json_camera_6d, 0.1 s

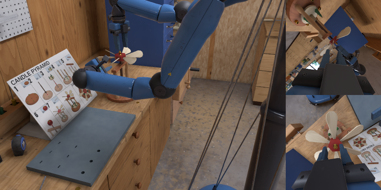R -109 -251 1304, 6 88 48, -70 38 -60, 40. L -169 -140 1187, 30 -34 89, -54 -83 -14, 25. Base. Camera 692, -3 -88 -48
{"right": {"position": [-0.109, -0.251, 1.304], "rotation": [0.708, 0.303, -0.638, -0.704, 0.376, -0.602], "gripper": 0.040}, "left": {"position": [-0.169, -0.140, 1.187], "rotation": [-0.786, 0.442, 0.432, -0.541, -0.830, -0.136], "gripper": 0.025}, "base": [0.000, 0.000, 0.000]}

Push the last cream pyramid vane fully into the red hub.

{"right": {"position": [-0.086, -0.255, 1.293], "rotation": [0.707, 0.293, -0.644, -0.704, 0.382, -0.599], "gripper": 0.040}, "left": {"position": [-0.182, -0.126, 1.149], "rotation": [-0.786, 0.441, 0.434, -0.540, -0.830, -0.136], "gripper": 0.025}, "base": [0.000, 0.000, 0.000]}
